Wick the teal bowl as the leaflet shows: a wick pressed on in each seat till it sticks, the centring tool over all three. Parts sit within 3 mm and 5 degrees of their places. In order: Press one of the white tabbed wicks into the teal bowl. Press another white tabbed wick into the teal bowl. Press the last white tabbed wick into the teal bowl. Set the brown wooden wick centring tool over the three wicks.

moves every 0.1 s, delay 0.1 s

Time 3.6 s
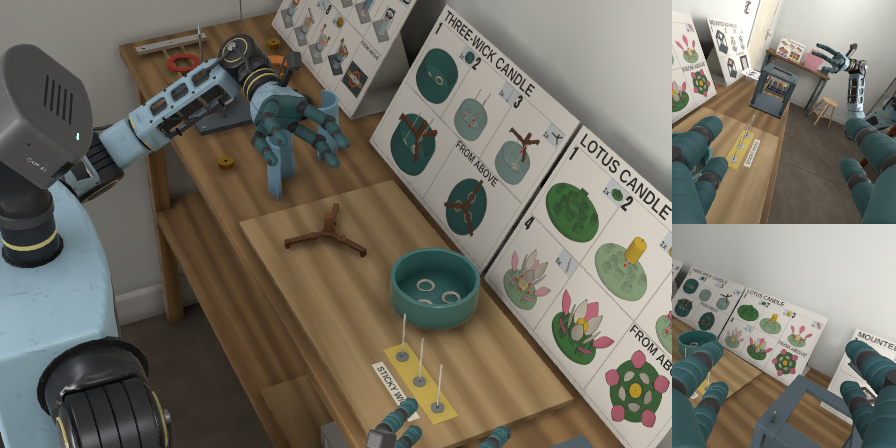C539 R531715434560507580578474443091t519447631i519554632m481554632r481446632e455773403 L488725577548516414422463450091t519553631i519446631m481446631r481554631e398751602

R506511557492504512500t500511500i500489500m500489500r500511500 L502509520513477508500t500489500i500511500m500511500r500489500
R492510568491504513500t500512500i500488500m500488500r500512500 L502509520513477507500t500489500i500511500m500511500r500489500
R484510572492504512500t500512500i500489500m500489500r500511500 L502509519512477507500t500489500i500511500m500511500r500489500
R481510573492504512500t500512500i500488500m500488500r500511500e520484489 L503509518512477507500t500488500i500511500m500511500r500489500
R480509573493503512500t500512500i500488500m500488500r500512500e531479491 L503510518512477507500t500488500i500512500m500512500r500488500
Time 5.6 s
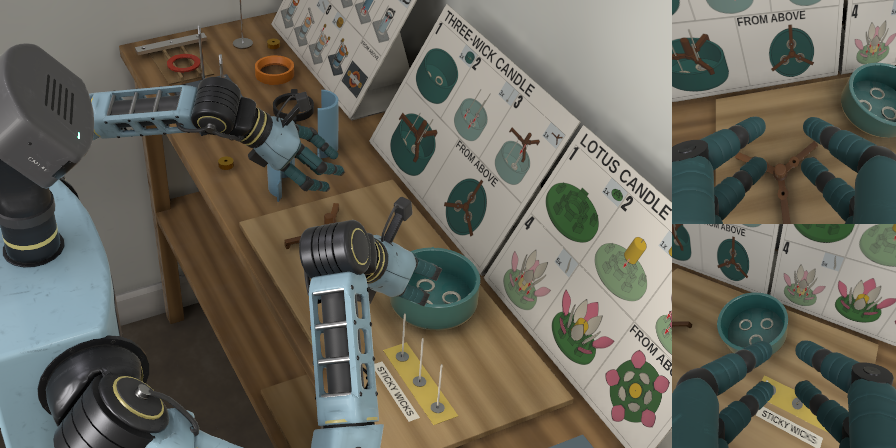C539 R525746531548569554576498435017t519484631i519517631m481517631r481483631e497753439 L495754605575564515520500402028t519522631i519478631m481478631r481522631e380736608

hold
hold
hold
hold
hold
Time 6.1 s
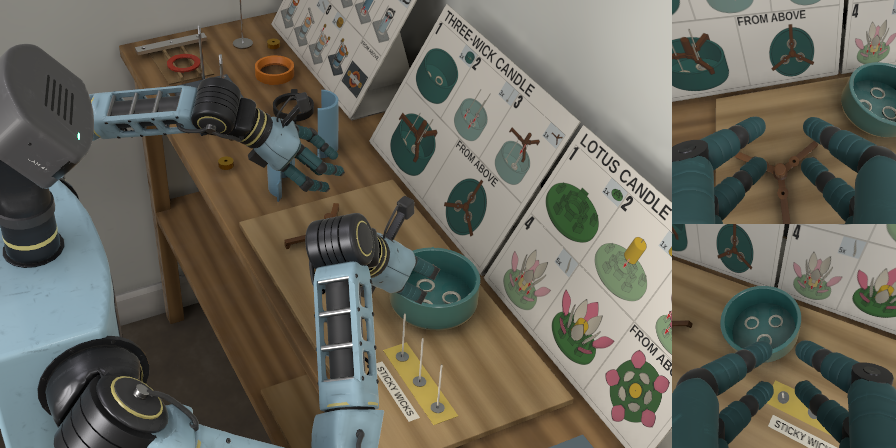C539 R525751537546571553575500434017t519484631i519517631m481517631r481483631e497752443 L495754605575564515520500402028t519522631i519478631m481478631r481522631e380736608

hold
hold
R499499498 L499499498
hold
L499499498
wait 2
R500513499
R500527499
R501537499
R500538499
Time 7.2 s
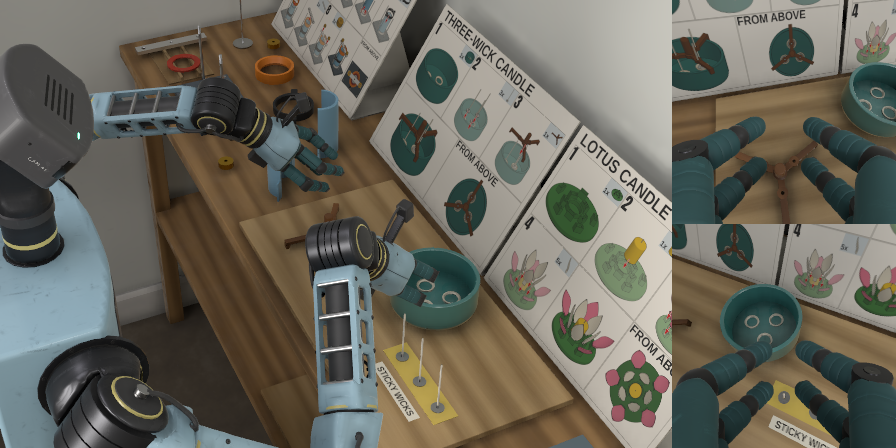C539 R525754537546571553575500434017t519484631i519517631m481517631r481483631e497753442 L495754605575564515520500402028t519522631i519478631m481478631r481522631e380736608

R500533499
R499526499
R499517499
R499509499
hold
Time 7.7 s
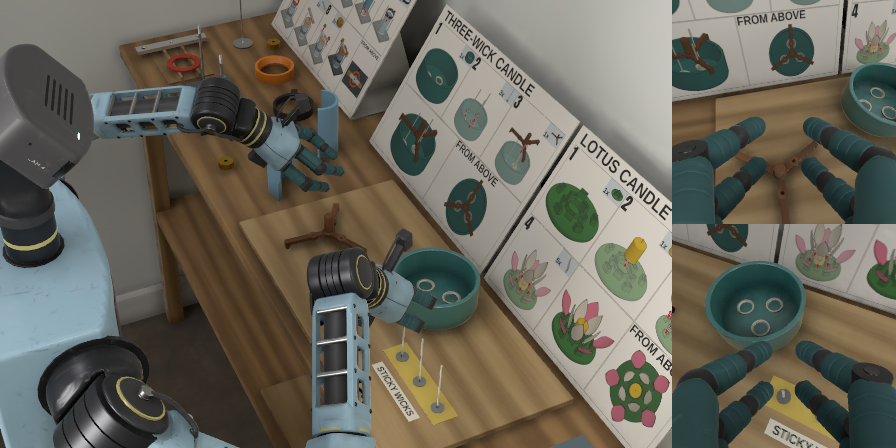C539 R525766538546571553575500434017t519484631i519517631m481517631r481483631e494757438 L495754605575564515520500402028t519522631i519478631m481478631r481522631e380736608

hold
hold
hold
Rt500505500i500494500m500494500r500505500
hold
Rt500506500i500494500m500494500
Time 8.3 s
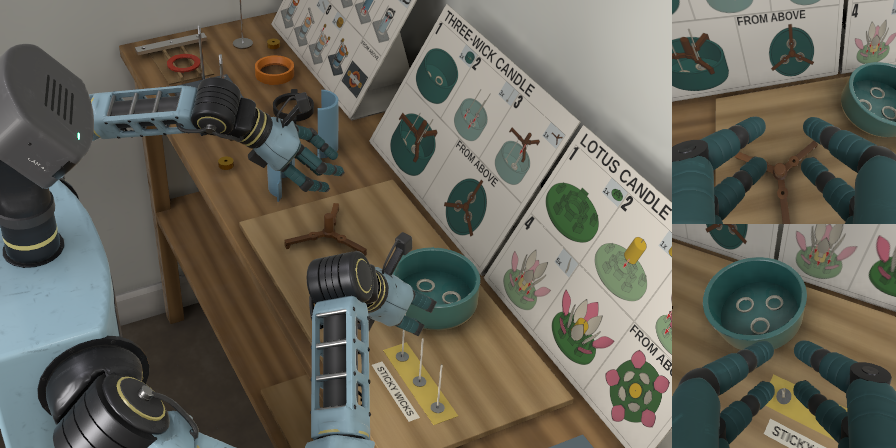C539 R525767538546571553575500434012t519486631i519514632m481514632r481485631e494757438 L495754605575564515520500402028t519522631i519478631m481478631r481522631e380736608

Rt500506500i500494500m500494500r500505500
Rt500506500i500494500m500494500r500505500
Rt500506499i500494499m500494499r500505500
Rr500505500
Rt500503498i500494497m500494497r500505498
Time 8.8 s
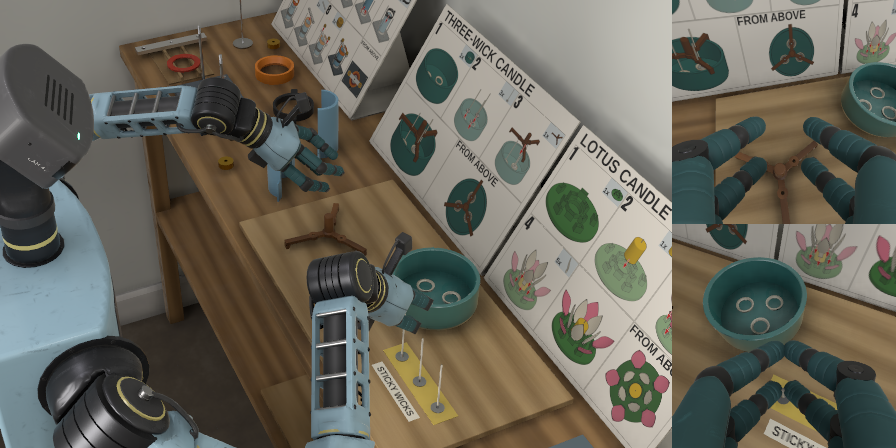C539 R525767538546571553575500434000t519494631i519507632m481507632r481491631e494757438 L495754605575564515520500402028t519522631i519478631m481478631r481522631e380736608

Rt500503498
hold
Rt500503499
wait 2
R499482499e502496506
R500464499e507489512
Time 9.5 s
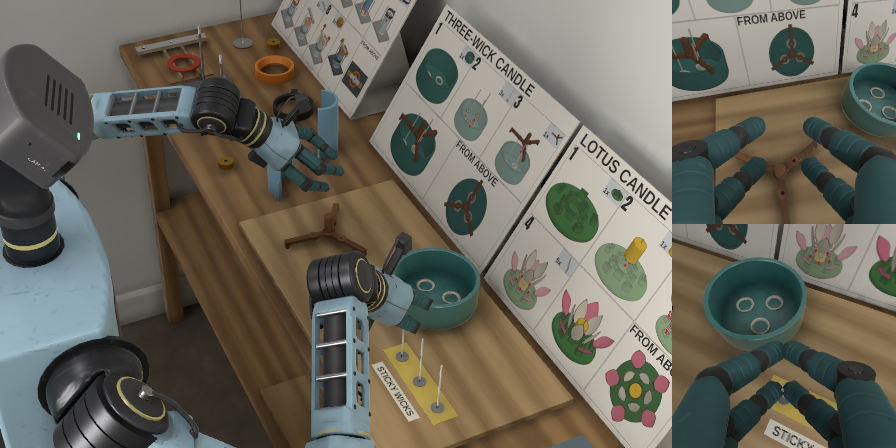C539 R525767538546571553575500434000t519494631i519506631m481506631r481491631e494757438 L495754605575564515520500402028t519522631i519478631m481478631r481522631e380736608

R500449500e511482518
R503445503t500502499i500496498e514477520
R511454515e512475529
R520467529e509474536
R528481541e506473540
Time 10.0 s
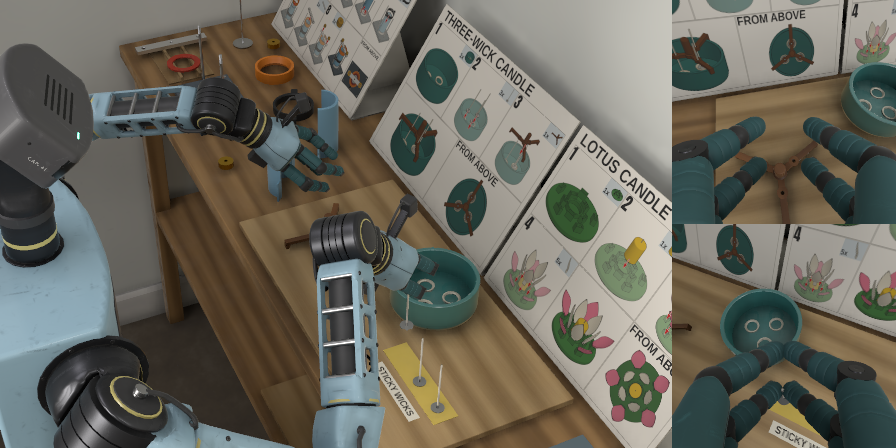C539 R527750540546571553575500434000t519494631i519506631m481506631r481491631e497751444 L495754605575564515520500402028t519522631i519478631m481478631r481522631e380736608

R533490548e506467539
R536495551e503466540
R536499551
R534506547
R529514542
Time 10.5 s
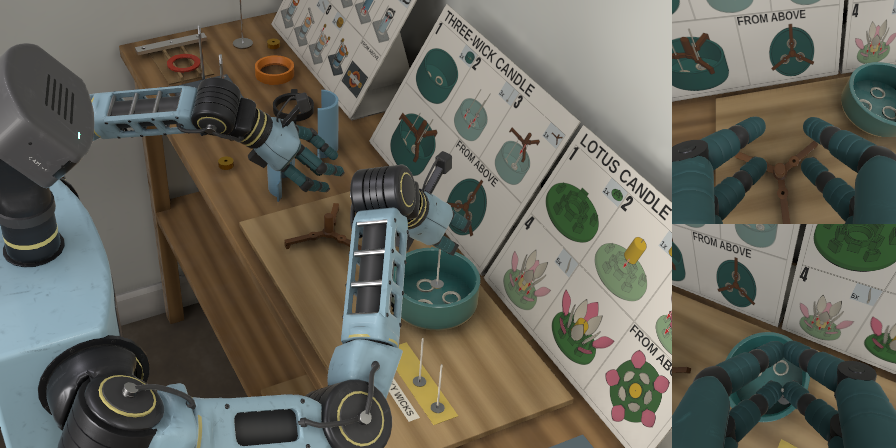C539 R540747558545572552575500434000t519494631i519506631m481506631r481491631e499739460 L495755605575564515520500402028t519522631i519478631m481478631r481522631e380736608

R520527529e492488522
R511536516e495499509
R505537505
R502532500
R501521498t500502499
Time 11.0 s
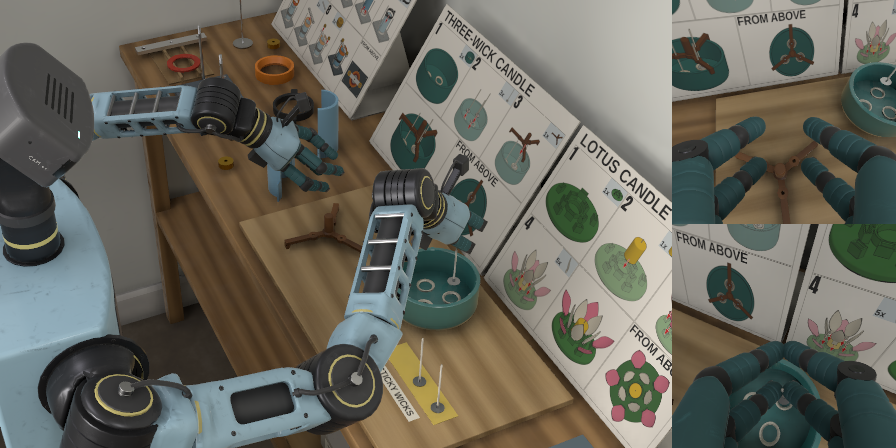C539 R547758568546572552575500434000t519494631i519506631m481506631r481491631e497736468 L495754605575564515520500402028t519522631i519478631m481478631r481522631e380736608

hold
R499505499
hold
Ri500497498
hold
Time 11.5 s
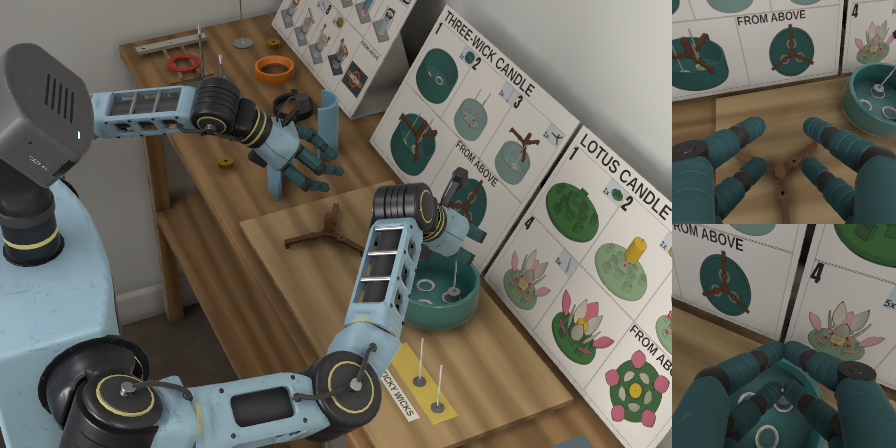C539 R547761568546571553575500434000t519494631i519507631m481506631r481491631e497737468 L495754605575564515520500402028t519522631i519478631m481478631r481522631e380736608

hold
R498501497
R497503496
R497505495
R498505496
R499506497
R499505498
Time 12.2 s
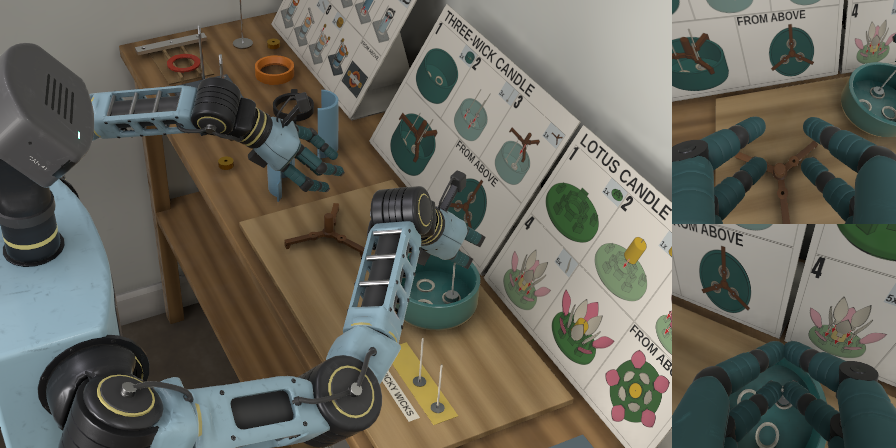C539 R546763567546571553575500434000t519494631i519507630m481506631r481491631e497738467 L495754605575564515520500402028t519522631i519478631m481478631r481522631e380736608

hold
hold
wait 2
Rt500500499i500498499m500496498r500504498
Rt500495500i500503500m500502499r500499499
Rt500490501i500509501m500508500r500494500
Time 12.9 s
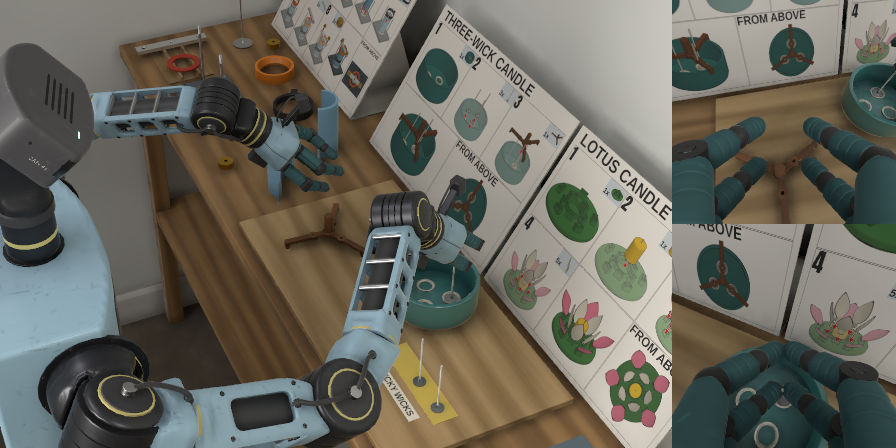C539 R546764567546571553575500434000t519493630i519507630m481507631r481491631e497739466 L495754605575564515520500402028t519522631i519478631m481478631r481522631e380736608

Rt500490501i500511501m500510500r500493500
Rr500493500
Ri500504500r500496500
hold
hold
R500498499t500501500i500499500
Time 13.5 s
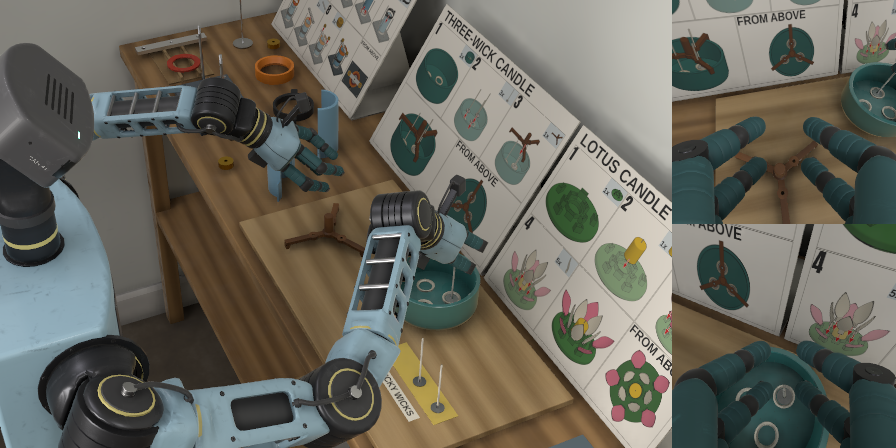C539 R546764567546571553575500434019t519482631i519517631m481517631r481483631e497739466 L495754605575564515520500402028t519522631i519478631m481478631r481522631e380736608

R500496499
R499491499
R499484498
R497478491
R492475478
R487478462
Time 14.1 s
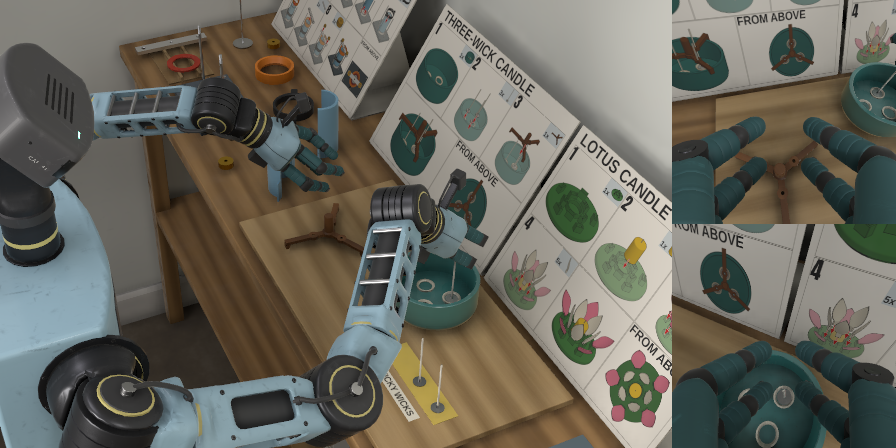C539 R546761567546571553575500434017t519483631i519517631m481517631r481483631e497737466 L495754605575564515520500402028t519522631i519478631m481478631r481522631e380736608

R482485447500502501500
R479495437500503501500e509521447
R477502432499505501500e505523443
R476507431499505501500
R477509433499505501500
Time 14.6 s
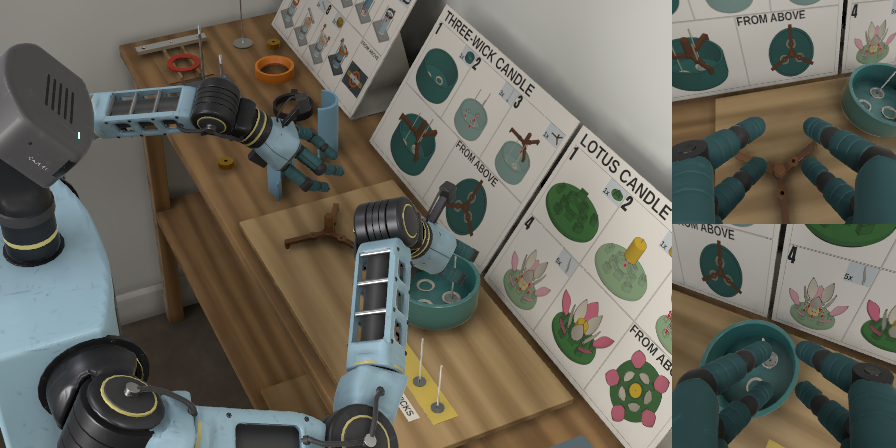C539 R540755549547571552574500432017t519483631i519517631m481517631r481483631e501743449 L495754605575564515520500402028t519522631i519478631m481478631r481522631e380736608

R479511440499504501500
R482512450
R486512463
hold
R495505489
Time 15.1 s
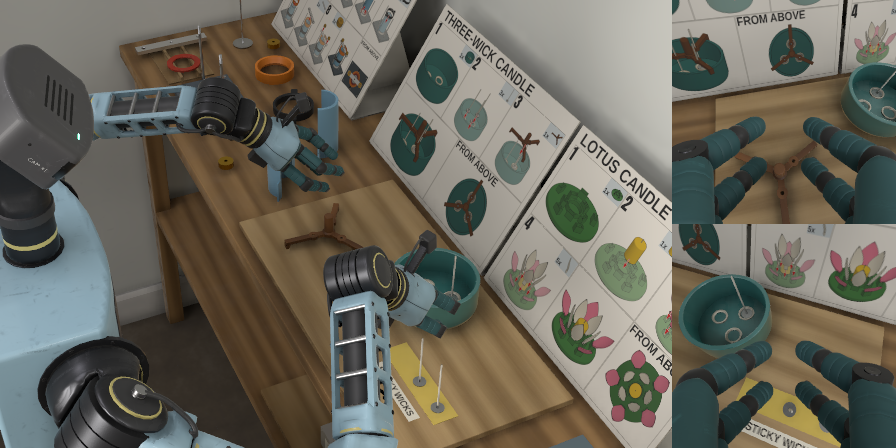C539 R532759528550571550570500429017t519483631i519517631m481517631r481483631e499748430 L495754605575564515520500402028t519522631i519478631m481478631r481522631e380736608

R498502495
hold
hold
hold
R499507498
R499515498
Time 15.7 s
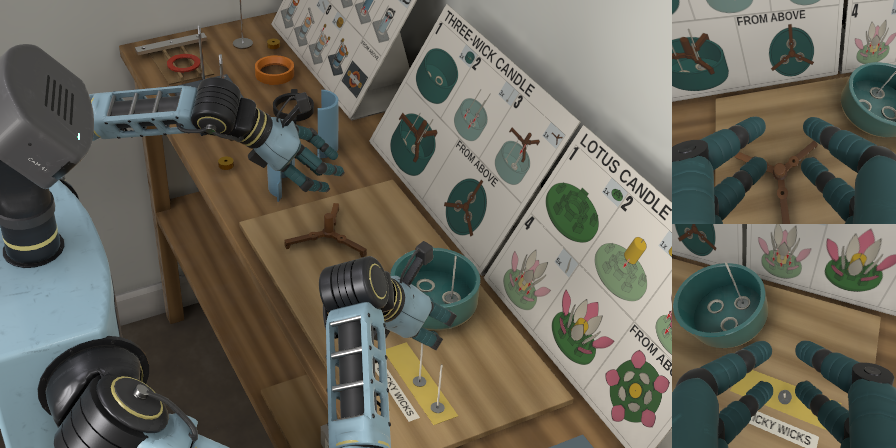C539 R531760525549572549570500429017t519483631i519517631m481517631r481483631e499749427 L495754605575564515520500402028t519522631i519478631m481478631r481522631e380736608

R499519498
R499518498
R499512498
hold
hold
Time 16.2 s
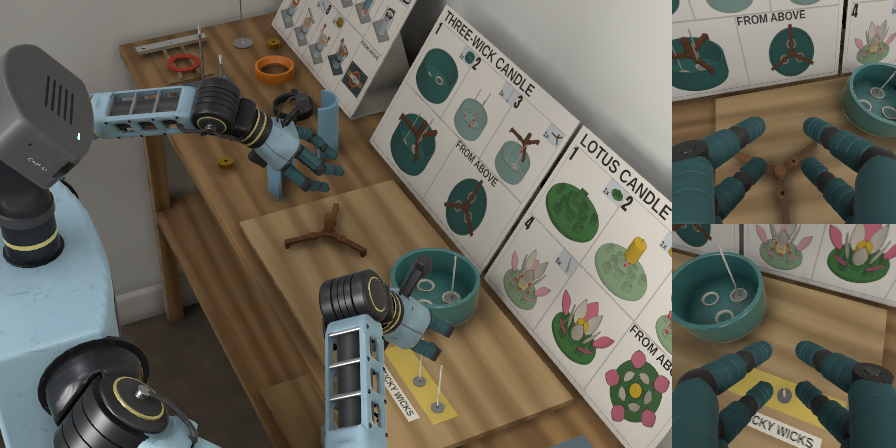C539 R531766525549572549570500429017t519483631i519517631m481517631r481483631e497751426 L495754605575564515520500402028t519522631i519478631m481478631r481522631e380736608

hold
hold
R500500499t500505500i500495500m500495500r500505500
hold
Rt500506500i500495500
R500499500t500506500i500495500m500495500r500505500
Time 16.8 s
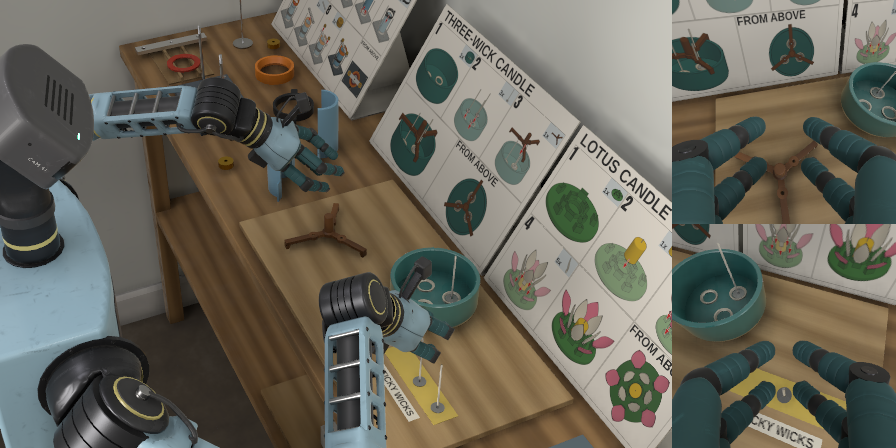C539 R531767525549572549570500429010t519487631i519514631m481514631r481486631e497751425 L495754605575564515520500402028t519522631i519478631m481478631r481522631e380736608

Rt500506500i500495500m500495500r500505500
Rt500506500i500495500m500495500r500505500
Ri500495500m500495500r500505500
Rt500501500i500498500m500497500r500501500
Rt500504498i500494497m500495498r500505498
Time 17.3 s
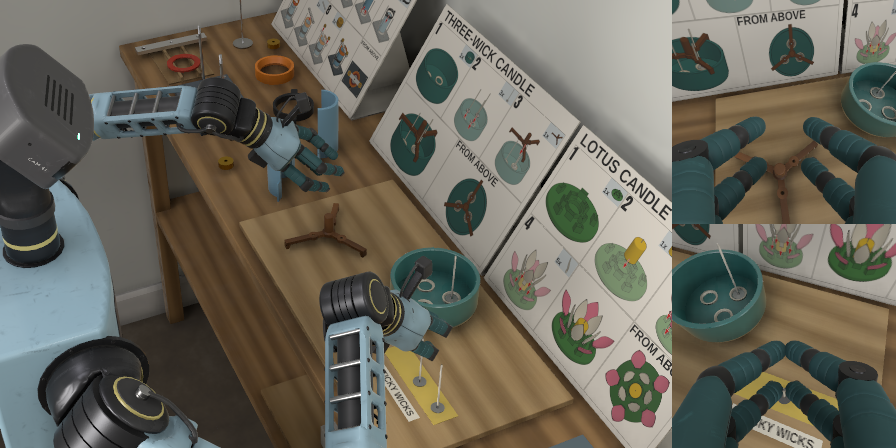C539 R531767525549572549570500429000t519494632i519508632m481508632r481492632e497751426 L495754605575564515520500402028t519522631i519478631m481478631r481522631e380736608

hold
hold
hold
R499481498
R499463499
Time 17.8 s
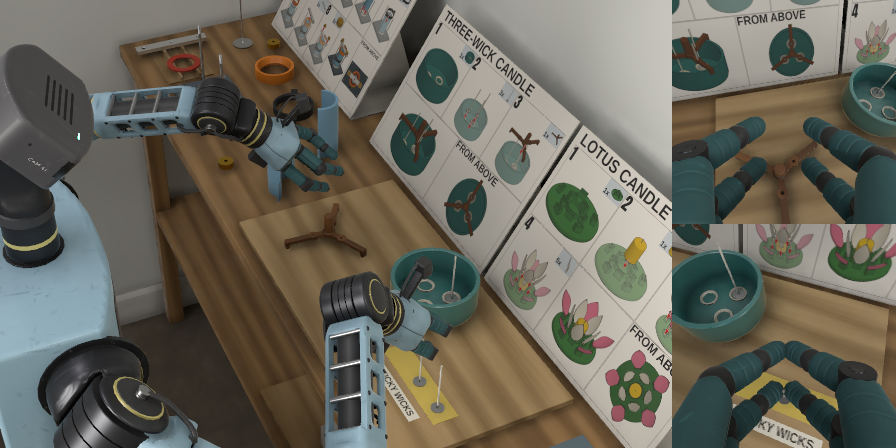C539 R531766525549572549570500429000t519495631i519507631m481507631r481492631e497751426 L495754605575564515520500402028t519522631i519478631m481478631r481522631e380736608

R499447501
R500444506t500502498i500495498e513480523
R502454521500499500500i500496498e511482535
R504469539
R505483554500498500500
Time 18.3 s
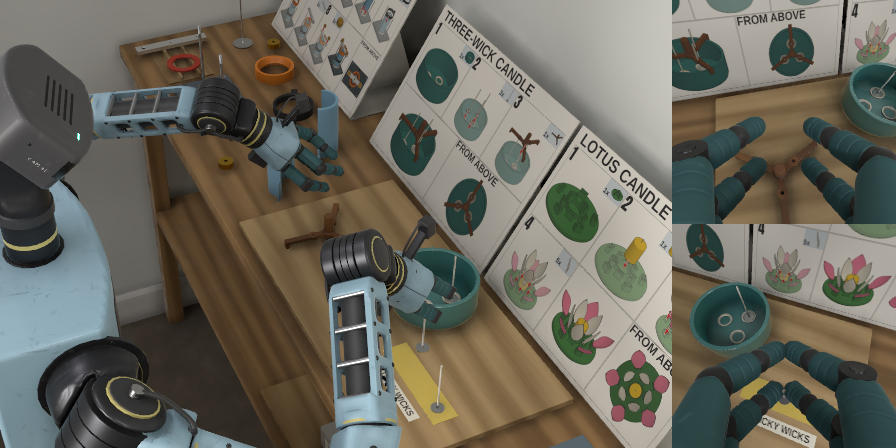C539 R532749530549572549571500429000t519494630i519507631m481507631r481492631e502744435 L495754605575564515520500402028t519522631i519478631m481478631r481522631e380736608

R506492563500497500500
R505496566500497499500
R505498567501497499500
R505499566501497499500
R505500565501497499500
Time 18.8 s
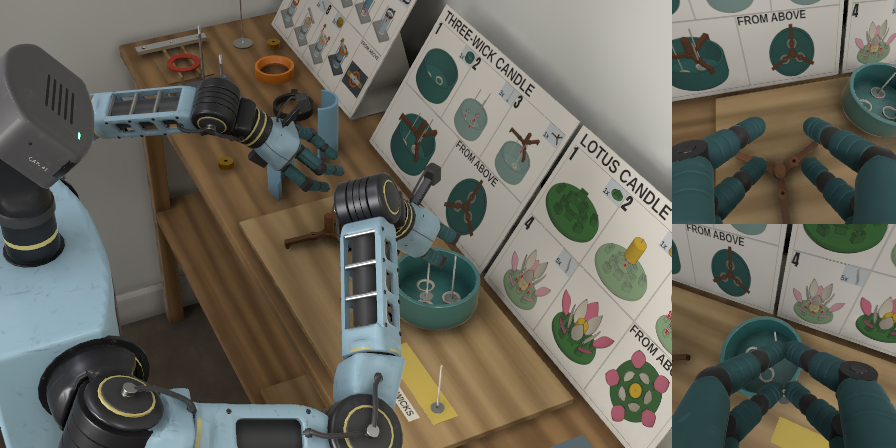C539 R535747552547573550573500431000t519494630i519507631m481507631r481492631e502738453 L495755605575564515520500402028t519522631i519478631m481478631r481522631e380736608

R505506562501497499500
R504513556
R503526539t500502499e484491531
R502536522
R501538508501499499500i500497498
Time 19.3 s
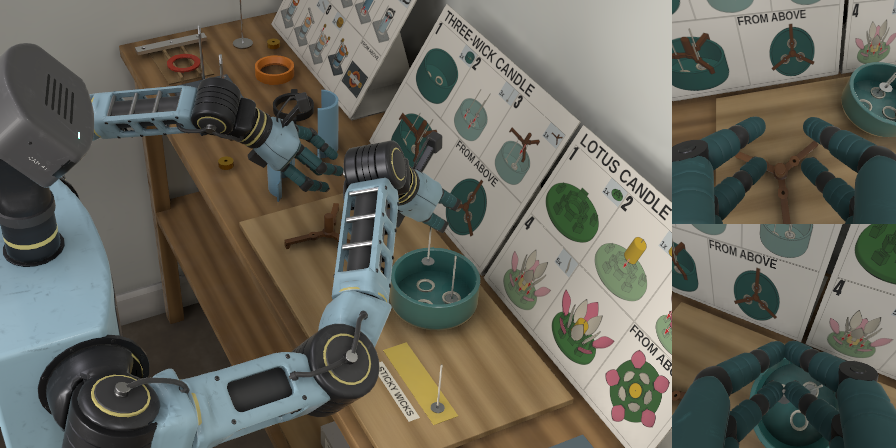C539 R537751574545573551575500433000t519494630i519507631m481507631r481492631e496731472 L495755605575564515520500402028t519522631i519478631m481478631r481522631e380736608

R501533501
R500523499
hold
hold
hold
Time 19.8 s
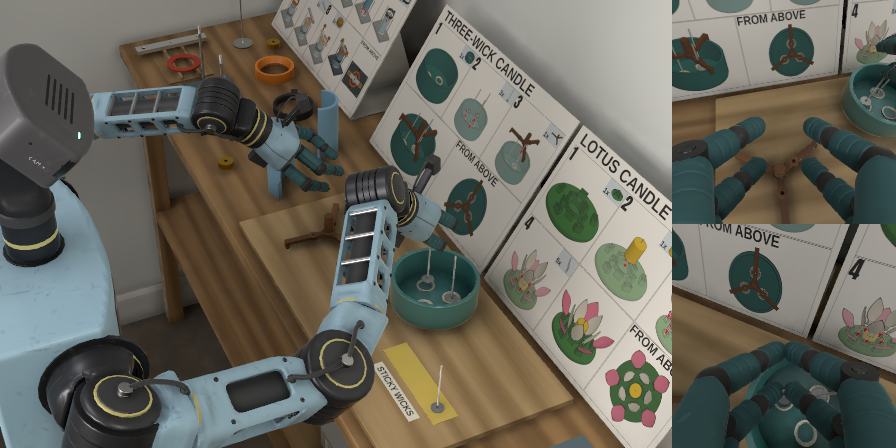C539 R537761575546572552575500434000t519494630i519507630m481507631r481492631e495734473 L495754605575564515520500402028t519522631i519478631m481478631r481522631e380736608

hold
hold
R498501497
R497503496
R497505496
R498506497
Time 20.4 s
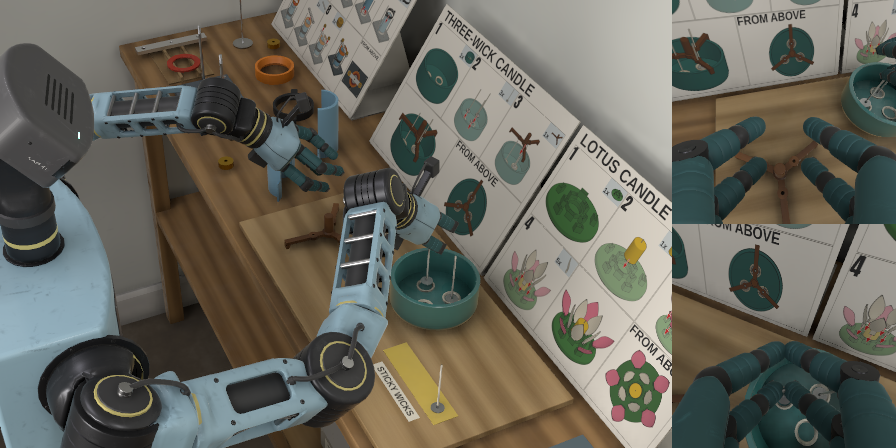C539 R537762575546572552575500434000t519494630i519507630m481507631r481492631e495735472 L495754605575564515520500402028t519522631i519478631m481478631r481522631e380736608

R499505498
R500505499
hold
hold
R499500498
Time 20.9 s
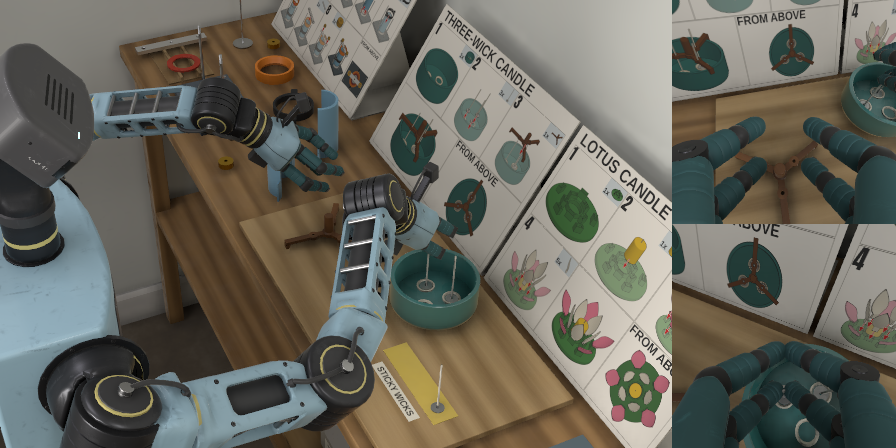C539 R537764575546572552575500434000t519494630i519507630m481507631r481492631e495736472 L495754605575564515520500402028t519522631i519478631m481478631r481522631e380736608

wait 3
Rr500504498
Rt500498500i500500499m500499499r500501499
Rt500492501i500506501m500505500r500496500
Rt500488501i500510501m500509500r500492500
Rr500492500
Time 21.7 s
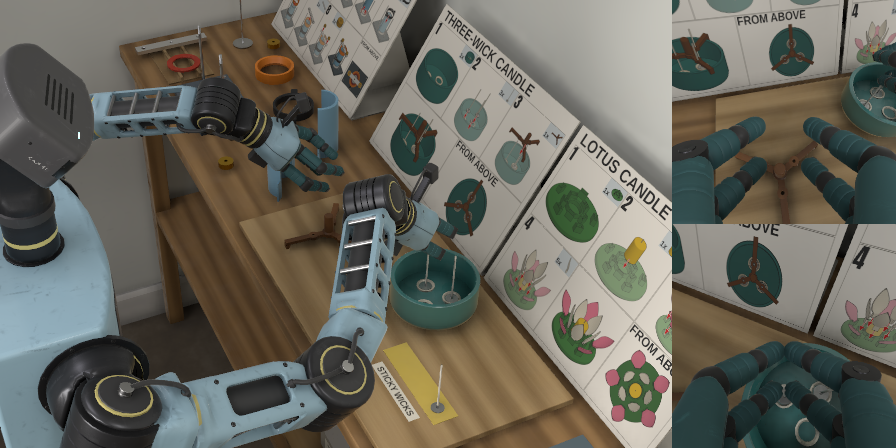C539 R537765575545572552575500434001t519492631i519509630m481509631r481491631e495736472 L495754605575564515520500402028t519522631i519478631m481478631r481522631e380736608

Rt500495500
hold
Rr500499500
Rt500501500i500499500
R499497499i500499500
R499494499
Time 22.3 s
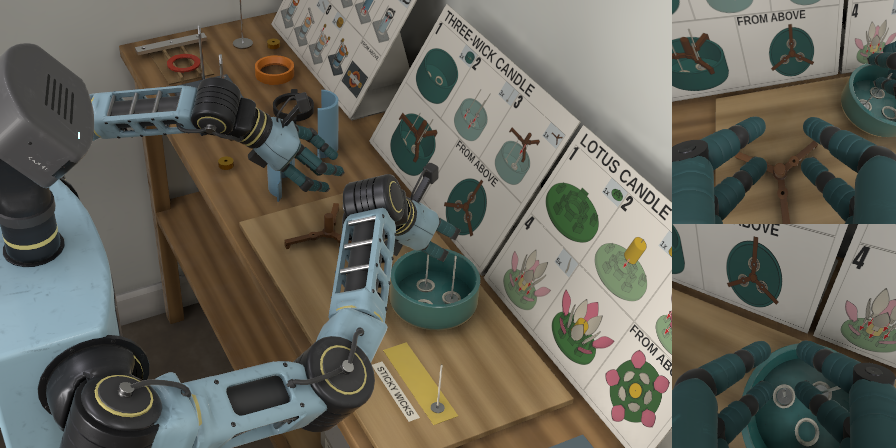C539 R537765574546572552575500434018t519483631i519517631m481517631r481483631e495736472 L495754605575564515520500402028t519522631i519478631m481478631r481522631e380736608

R499487499
R499481496
R500477484
R500478468
R501482454500501500500
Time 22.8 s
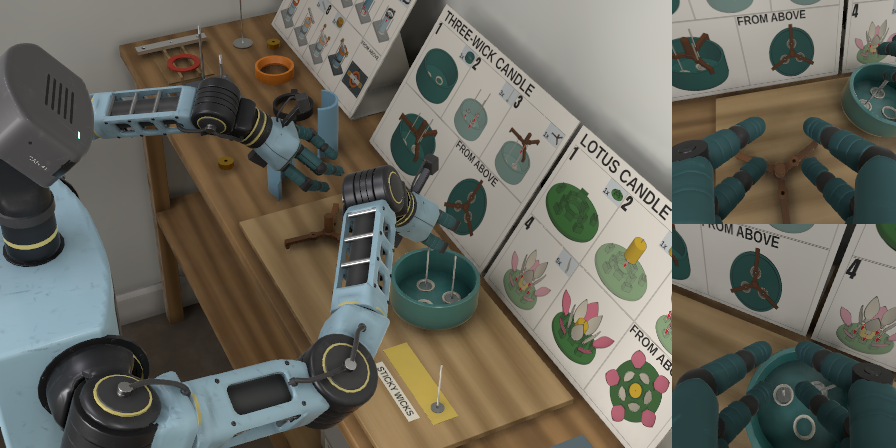C539 R537759573546572552575500434017t519483631i519517631m481517631r481483631e496734471 L495755605575564515520500402028t519522631i519478631m481478631r481522631e380736608

R501486444500503500500
R501493437500505500500e515515449
R501499432500507500500e511517445
R500504429499509500500
R501505427499510501500
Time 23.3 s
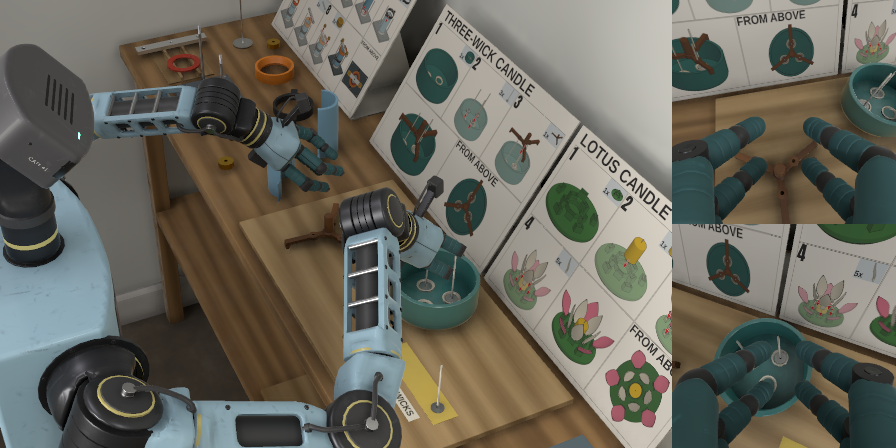C539 R537755549549571550571500430017t519483631i519517631m481517631r481483631e502740449 L495754605575564515520500402028t519522631i519478631m481478631r481522631e380736608

R500506426499510501500
R501506427499509501500
R500507435499507500500
R500509443499506500500
R500510452
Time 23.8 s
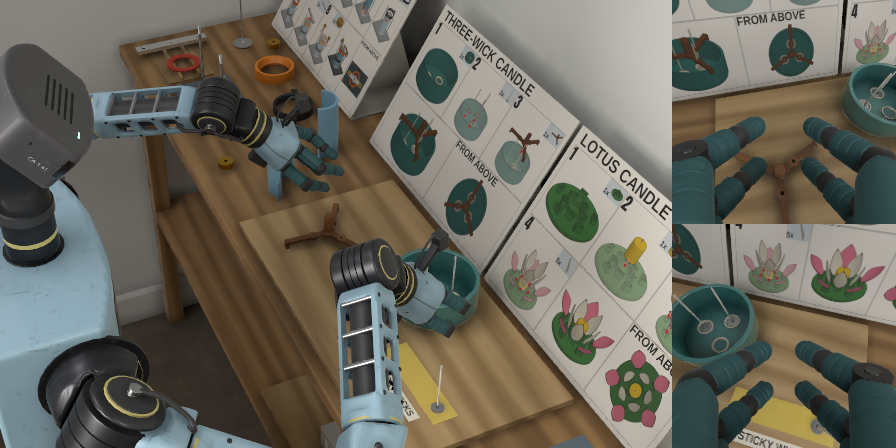C539 R537757525554571545564500423017t519483631i519517631m481517631r481483631e502742430 L495754605575564515520500402028t519522631i519478631m481478631r481522631e380736608

R500511460
R500508472
hold
hold
hold
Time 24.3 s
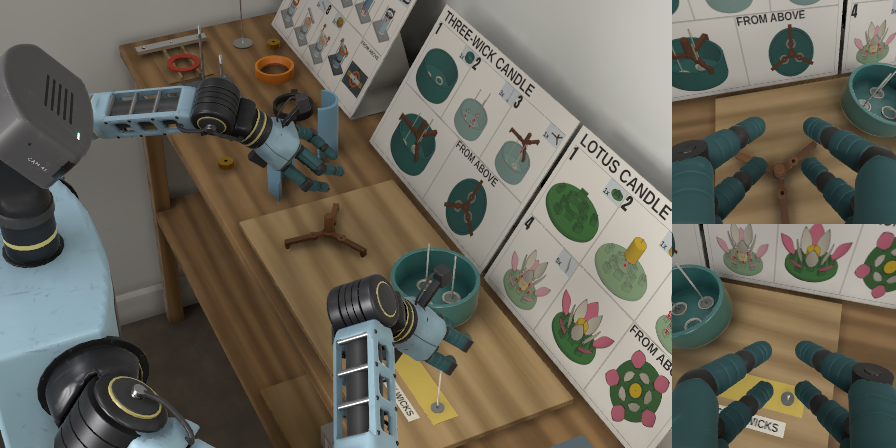C539 R537760513555572543562500421017t519483631i519517631m481517631r481483631e499743417 L495754605575564515520500402028t519522631i519478631m481478631r481522631e380736608

hold
hold
R500507497
R500514496
R500519496
R500517497
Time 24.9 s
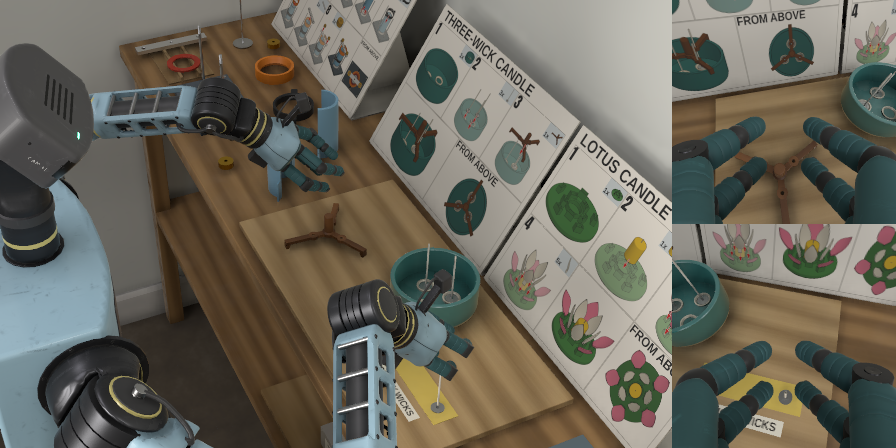C539 R537763513555572543562500421017t519483631i519517631m481517631r481483631e499743416 L495754605575564515520500402028t519522631i519478631m481478631r481522631e380736608

R500511498
R499506498
hold
hold
hold
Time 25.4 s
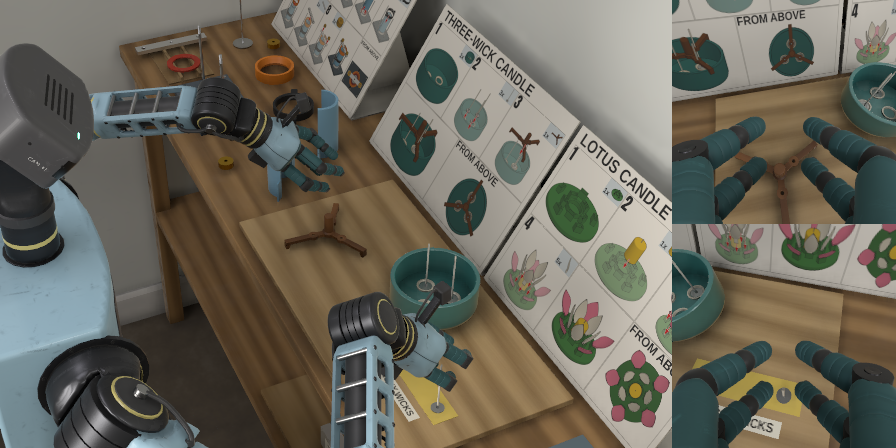C539 R537767512555572543562500421017t519483631i519517631m481517631r481483631e498745415 L495754605575564515520500402028t519522631i519478631m481478631r481522631e380736608

hold
Rt500505500i500495500m500495500r500505500
R500499500
Rt500505500i500495500m500495500r500505500
Rt500505500i500495500m500495500r500505500
Rt500505500i500495500m500495500r500505500
Rt500505500i500495500m500495500r500505500
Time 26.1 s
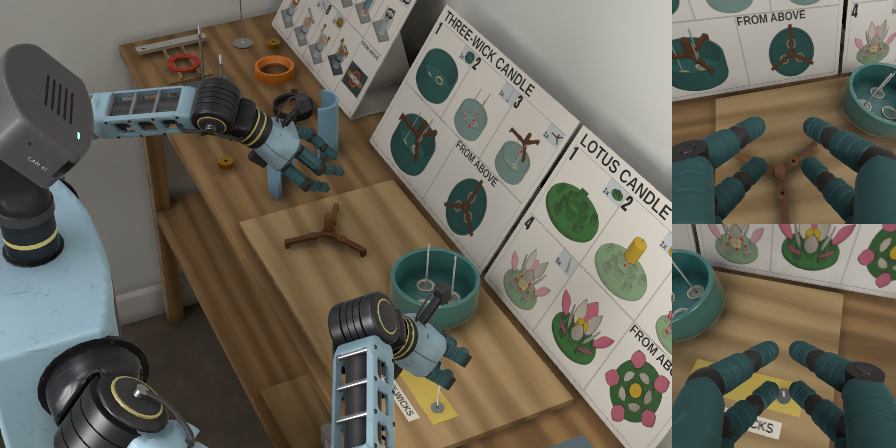C539 R537767512555572543562500421005t519489631i519511631m481511631r481489631e498745415 L495754605575564515520500402028t519522631i519478631m481478631r481522631e380736608

R499500499t500505500i500495500m500495500r500505500
Rt500503499i500496498m500495498r500505498
Rt500509495i500485492m500484492r500516492
Rt500504497i500493496m500492496r500508496
Rt500501499i500497498m500496498r500504498
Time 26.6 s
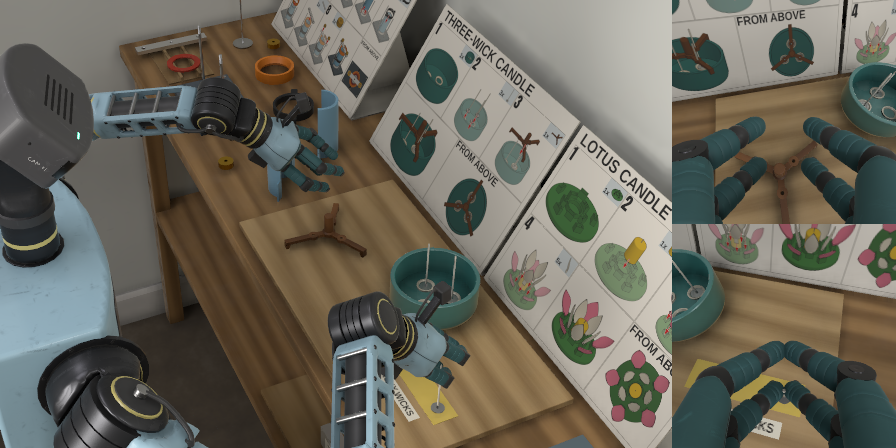C539 R537767512555572543562500421000t519495631i519506631m481507631r481493631e498745415 L495754605575564515520500402028t519522631i519478631m481478631r481522631e380736608

hold
Rt500501499m500496498r500504498
Ri500497499
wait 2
R499481499
R499463500t500502499
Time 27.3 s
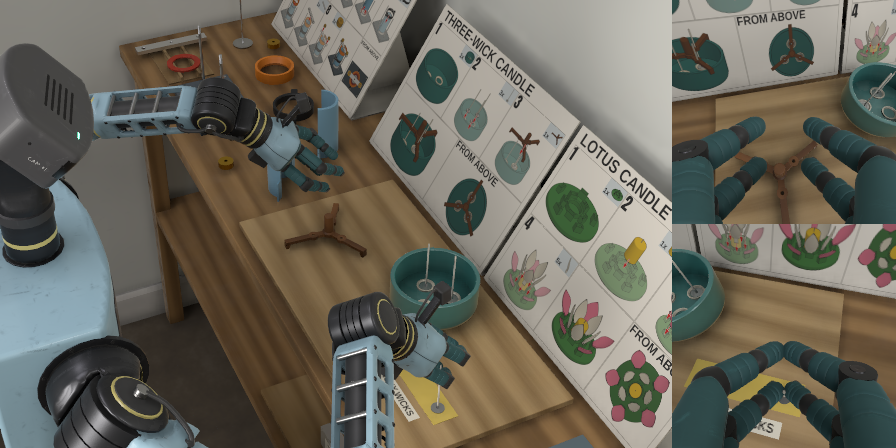C539 R537766512555572543562500421000t519493630i519507630m481508631r481492631e498744415 L495754605575564515520500402028t519522631i519478631m481478631r481522631e380736608

R499446501
R499443506500499500500
R498454522500497500500
R498469540500495500500e512492545
R497483555500494500500
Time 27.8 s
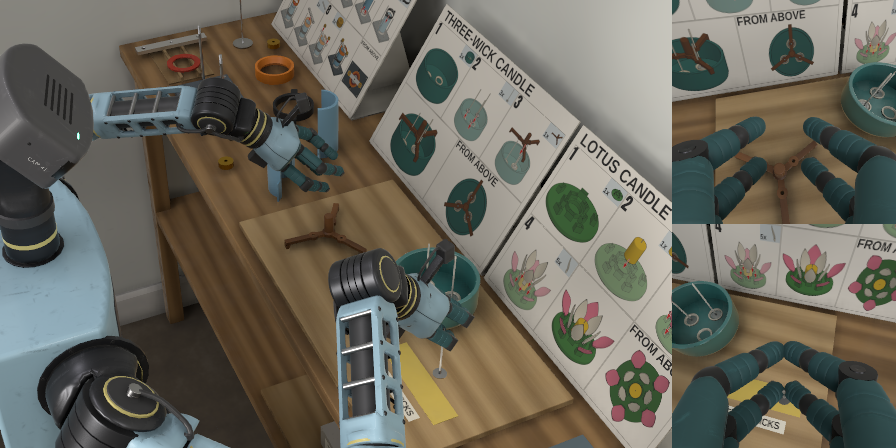C539 R537749517554572544563500423000t519493630i519507630m481508631r481492631e503738423 L495754605575564515520500402028t519522631i519478631m481478631r481522631e380736608

R496492564500493500500
R495496567500493500500
R495498567501492499500
R495499567501492499500
R496500566501492499500
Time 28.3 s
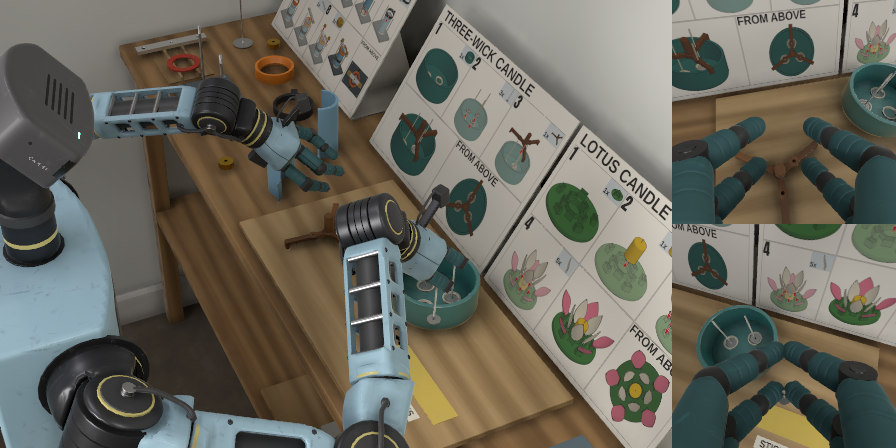C539 R536747540549573548569500428000t519493630i519507630m481508631r481492631e505736441 L495754605575564515520500402028t519522631i519478631m481478631r481522631e380736608

R496505563501493499500
R496513557501493499500
R497526540
R498536523
R499538509e492519504
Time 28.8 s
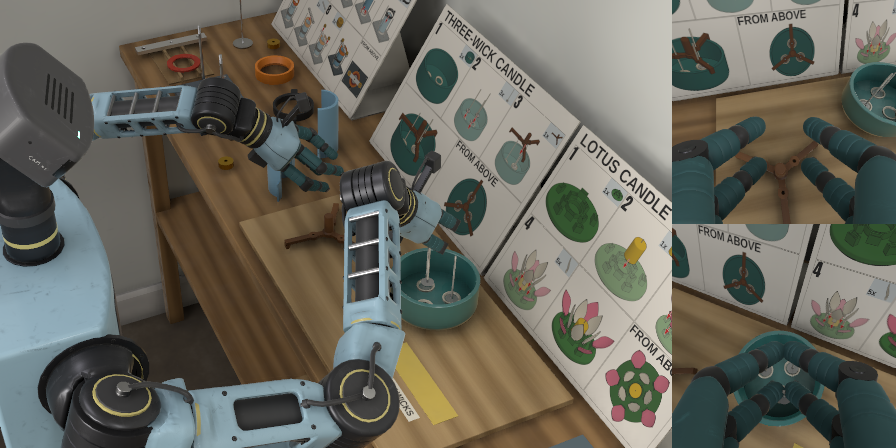C539 R535751562545573552575500434000t519493630i519507630m481508631r481492631e502733460 L495755605575564515520500402028t519522631i519478631m481478631r481522631e380736608

R499534502
R499522500
R499512499
hold
hold
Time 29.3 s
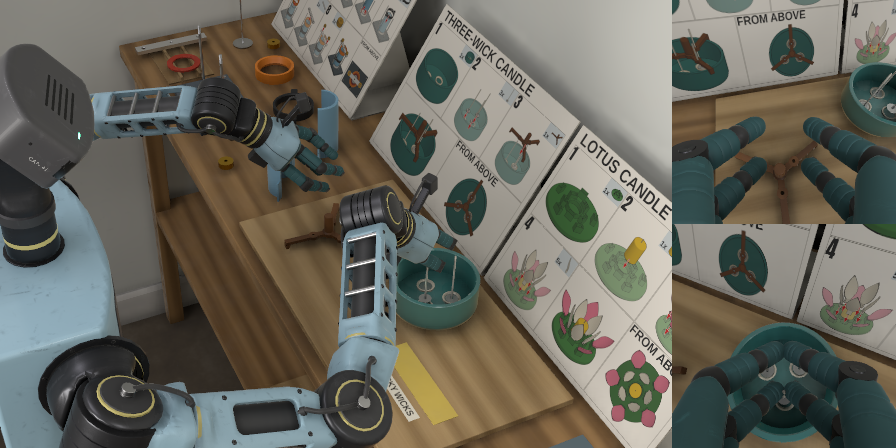C539 R535761563545572552576500435000t519493630i519507630m481508631r481492631e500738460 L495754605575564515520500402028t519522631i519478631m481478631r481522631e380736608

hold
hold
R498502497
R498505495
R498506495
R499507496
